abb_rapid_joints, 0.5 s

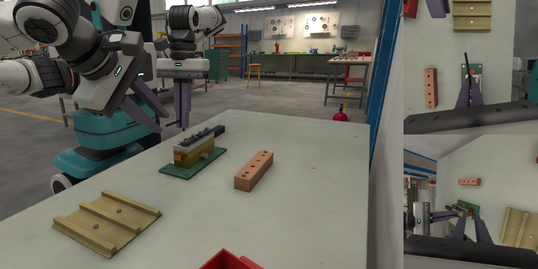R joints 109 65 -94 86 -42 86 25, 469 -243 994, -1 70 -71, -1 -71 -70, 23. L joints 119 1 -101 81 -58 80 -4, 410 -85 938, 0 -9 -100, -99 -16 1, 5. Torso joints 237. Base. Camera 819 -623 1137, -52 79 -33, 84 54 -3
T_ROB_R: MoveAbsJ [108.5,64.6,-94.2,85.5,-41.6,85.5,24.9], vmax, fine, tool0;
T_ROB_R: g_MoveTo 23.5;
T_ROB_L: MoveAbsJ [119.4,0.8,-101.0,81.3,-58.0,80.2,-4.3], vmax, fine, tool0;
T_ROB_L: g_MoveTo 5.3;
Set_torso [236.7];
Set_base [0.0,0.0,0.0];

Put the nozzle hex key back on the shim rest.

T_ROB_R: MoveAbsJ [108.5,64.6,-94.2,85.6,-41.6,85.5,24.9], vmax, fine, tool0;
T_ROB_L: MoveAbsJ [120.2,8.3,-101.2,89.7,-56.8,70.5,14.8], vmax, fine, tool0;
T_ROB_L: g_MoveTo 0.1;
Set_base [0.1,0.1,0.0];
